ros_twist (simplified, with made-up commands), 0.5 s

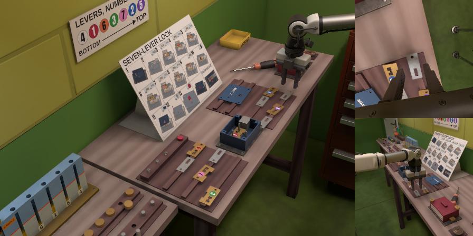R 649 -213 49, 0 1 -100, -100 -2 0, 37. Base. Camera 107 1068 882, 52 -61 -59, -78 -63 -4

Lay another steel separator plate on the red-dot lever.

twist: {linear: {x: 0.002, y: -0.004, z: -0.026}, angular: {x: 0.00, y: 0.00, z: 0.00}}
gripper: {position: 0.037}
cmd_vel: {linear: {x: 0.000, y: 0.000}, angular: {z: 0.000}}
